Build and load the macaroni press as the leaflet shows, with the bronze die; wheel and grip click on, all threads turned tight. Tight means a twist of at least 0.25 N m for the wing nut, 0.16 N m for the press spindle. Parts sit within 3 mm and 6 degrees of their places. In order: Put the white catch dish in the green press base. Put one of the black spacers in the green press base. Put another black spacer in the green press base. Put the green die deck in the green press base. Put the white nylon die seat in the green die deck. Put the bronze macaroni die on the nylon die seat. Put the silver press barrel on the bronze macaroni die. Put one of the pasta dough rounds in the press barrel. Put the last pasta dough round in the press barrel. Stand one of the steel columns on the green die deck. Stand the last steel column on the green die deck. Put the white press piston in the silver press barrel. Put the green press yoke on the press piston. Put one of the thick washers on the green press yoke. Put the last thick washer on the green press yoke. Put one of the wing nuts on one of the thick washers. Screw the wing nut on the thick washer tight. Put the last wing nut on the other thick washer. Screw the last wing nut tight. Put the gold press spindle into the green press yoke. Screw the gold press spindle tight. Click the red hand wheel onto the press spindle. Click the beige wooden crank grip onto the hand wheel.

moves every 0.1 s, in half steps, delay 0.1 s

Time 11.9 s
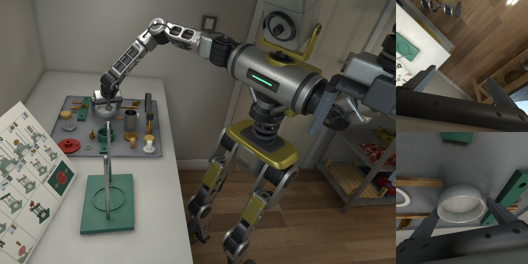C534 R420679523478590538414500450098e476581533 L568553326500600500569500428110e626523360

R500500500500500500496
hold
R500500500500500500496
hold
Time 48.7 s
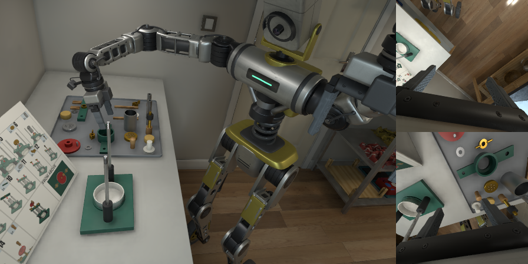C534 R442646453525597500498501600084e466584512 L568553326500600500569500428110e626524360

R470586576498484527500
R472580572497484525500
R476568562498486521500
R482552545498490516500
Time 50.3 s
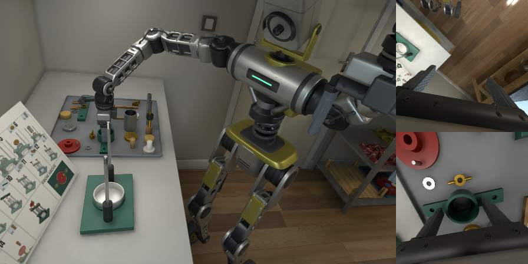C534 R434677474500600500481500598084e472589526 L568553326500600500569500428110e626524360

R500510500
hold
hold
R500500500500500500460
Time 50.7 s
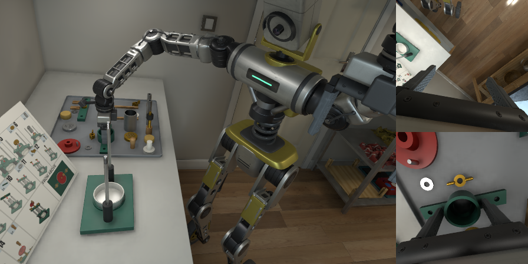C534 R434679474500600500481500598084e472590525 L568553326500600500569500428110e626524360

R500500500500500500460
R500500500500500500460
R500500500500500500490
R500500500500500500490
R500500500500500500490
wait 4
R500482500
R500460500
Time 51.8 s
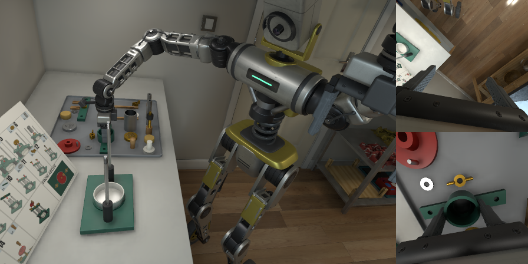C534 R434679474500600500481500598068e472590525 L568553326500600500569500428110e626524360

R499428499
R500402500
R499384499
R499376499
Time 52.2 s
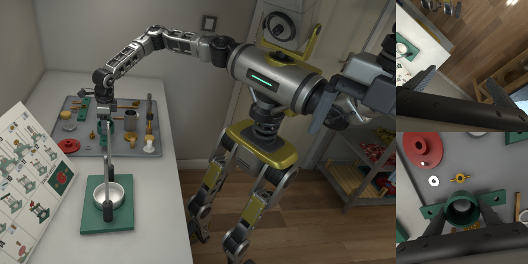C534 R434665474500600500481500598068e474585529 L568553326500600500569500428110e626524360

R500374500
R500374500
R502374496e498476504
R503374489e493478493
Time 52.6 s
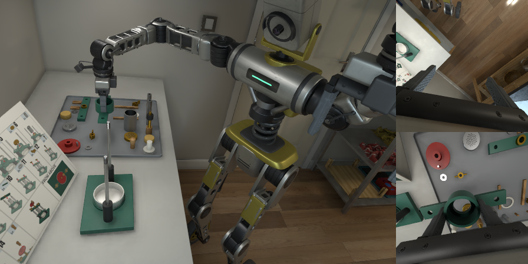C534 R434639474500600500481500598068e476580533 L568553326500600500569500428110e626524360

R509382469e485482476
R517394445e476484454
R526420417e467486440
R533446399500498500500e465486426
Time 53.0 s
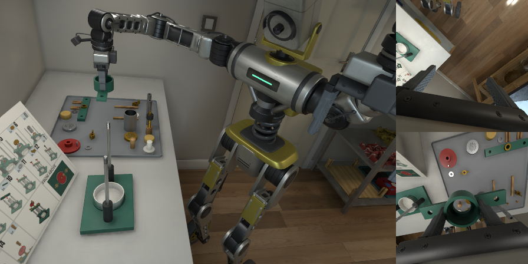C534 R436615468500600500481500598068e473576528 L568553326500600500569500428110e627523360

R536470388e466486416
R536484382
R538492381500498500500
R538492381
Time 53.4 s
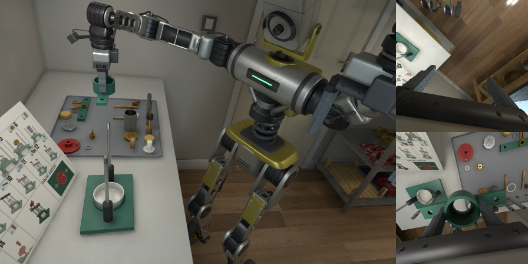C534 R443607445500600500480500598068e465573510 L568553326500600500569500428110e627524360

R536492382e492478402
R536492382499498501500e501470400
R538490383
R538492383
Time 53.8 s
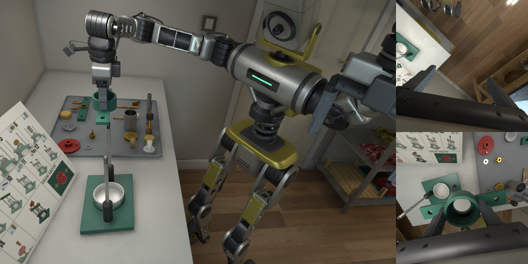C534 R451606419500600500479500598068e463569488 L568553326500600500569500428110e627524360

R533496393
R530502410500498500500
R518516444
R506526477
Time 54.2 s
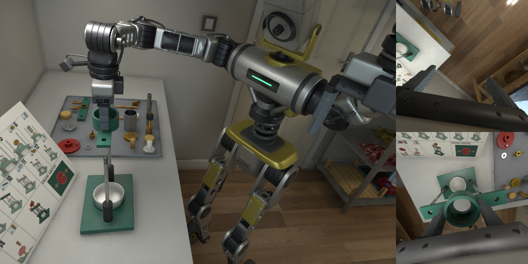C534 R459606397500600501478499598068e468567466 L568553326500600500569500428110e626524360

R499520499
hold
hold
hold
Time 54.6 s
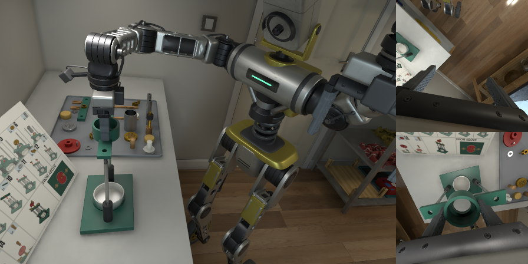C534 R459610394500600500478500598068e468569464 L568553326500600500569500428110e626524360

R500496500
R500498500
R501504499
R503512500
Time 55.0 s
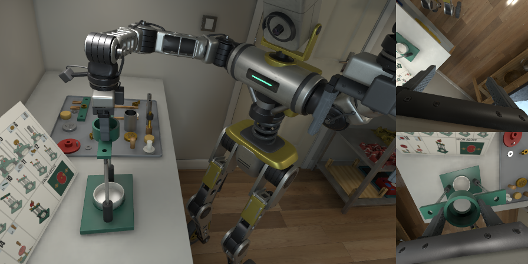C534 R459610394500600500478500598068e468569464 L568553326500600500569500428110e626524360

R501516501
R501516501
R500514500
R500514500
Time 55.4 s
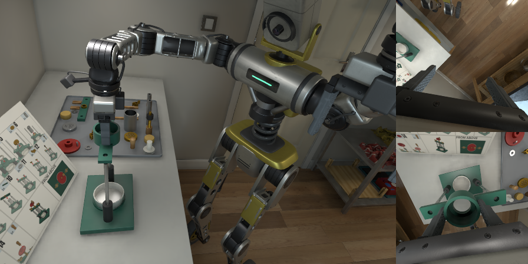C534 R460614394500600500478500597068e468570464 L568553326500600500569500428110e626524360

R500514500
R500516500
R500514500
R501512501
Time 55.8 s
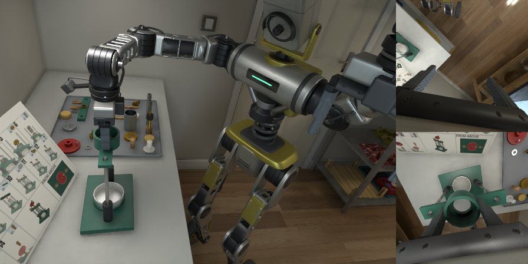C534 R460618394500600500478500598068e468572464 L568553326500600500569500428110e626524360

R501508501
hold
R500506500503500500500
hold
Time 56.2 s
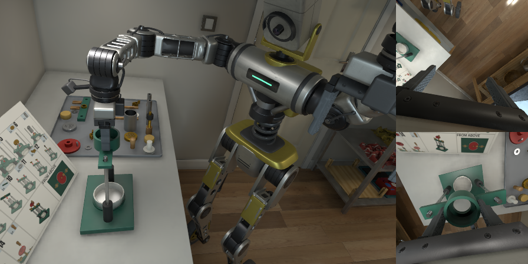C534 R460618394500600498478502598068e467573465 L568553326500600500569500428110e626524360

hold
R501500501
R500496500
R500492500
R500490500
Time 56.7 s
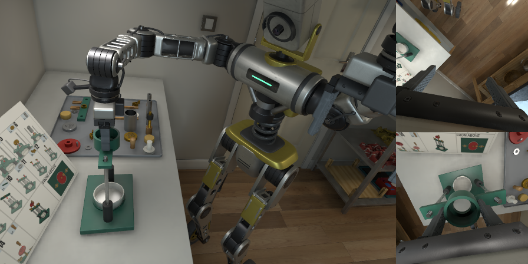C534 R460618394500600499478501598068e467573465 L568553326500600500569500428110e626524360

R500494500
R500502500
R500508500
R500508500
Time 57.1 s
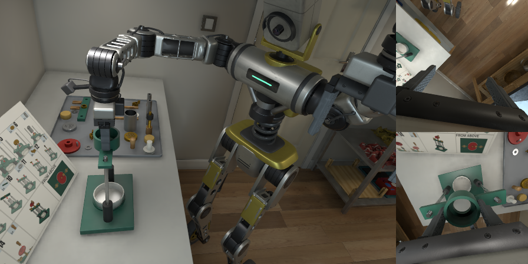C534 R460618394500600499478501598068e467573465 L568553326500600500569500428110e626524360

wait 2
R500506500504500502500
hold
R501504501
R500500500
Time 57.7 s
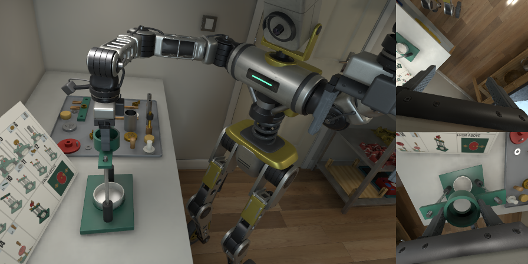C534 R460618394500600498478502597068e467573466 L568553326500600500569500428110e626524360

R500496500
R500492500
R501490501
R500494500
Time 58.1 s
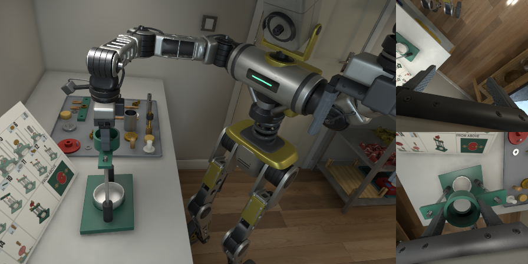C534 R460618394500600500478500598068e468573465 L568553326500600500569500428110e626524360

R500502500
R500508500
R500508500
hold
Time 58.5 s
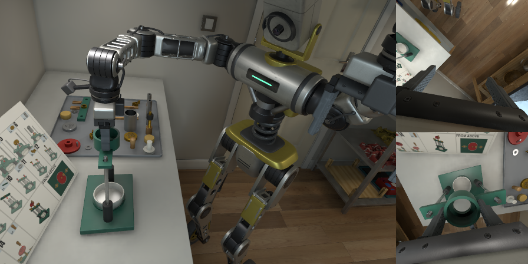C534 R460618394500600499478501598068e467573465 L568553326500600500569500428110e626524360

R500506500
hold
hold
R501500501
R500496500
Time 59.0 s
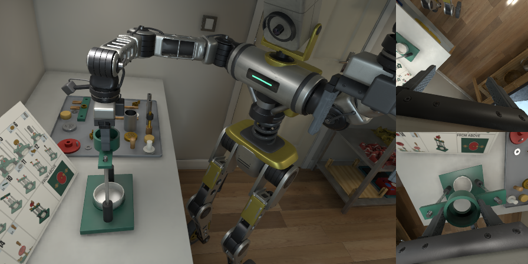C534 R460618394500600498478502597068e467573466 L568553326500600500569500428110e626524360

R500492500
R500490500
R500494500
R500502500
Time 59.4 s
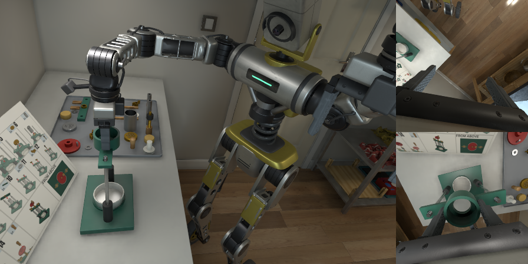C534 R460617394500600500478500598068e468573465 L568553326500600500569500428110e626524360

R500508500
R500508500
hold
hold
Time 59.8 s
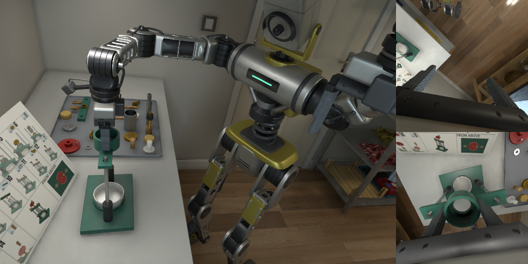C534 R460618394500600498478502597068e467573465 L568553326500600500569500428110e626524360

hold
R501500501
R501496501
R500492500
R500490500
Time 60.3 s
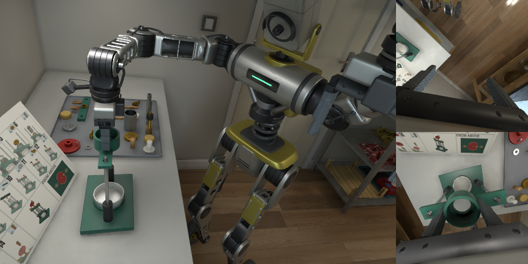C534 R460618394500600499478501598068e467573465 L568553326500600500569500428110e626524360

R500494500
R500502500
R500508500
R500508500
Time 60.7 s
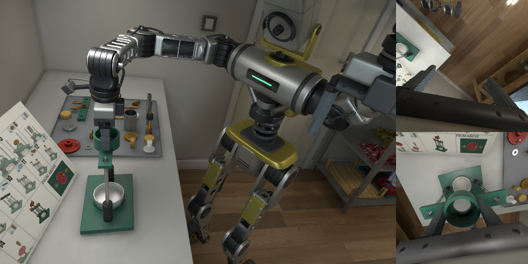C534 R460618394500600500478500598068e468573465 L568553326500600500569500428110e626524360

hold
hold
hold
R501500501
R500496500
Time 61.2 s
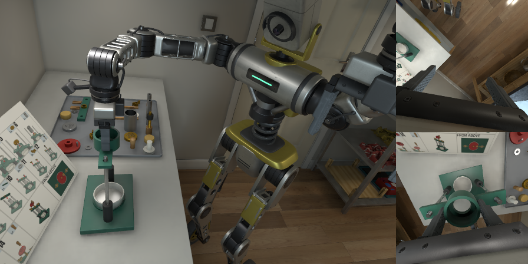C534 R460618394500600498478502597068e467573466 L568553326500600500569500428110e626524360

R500492500
R500490500
R500494500
R500502500
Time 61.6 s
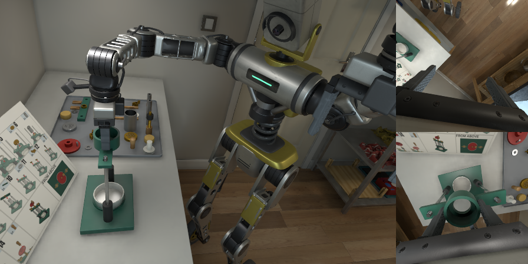C534 R460617394500600500478500598068e468573465 L568553326500600500569500428110e626524360

R500508500
R500508500
hold
hold
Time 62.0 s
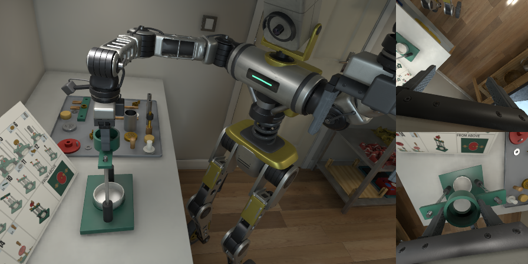C534 R460618394500600498478502597068e467573465 L568553326500600500569500428110e626524360

hold
R500500500
R500496500
R500492500
R500490500501500501500
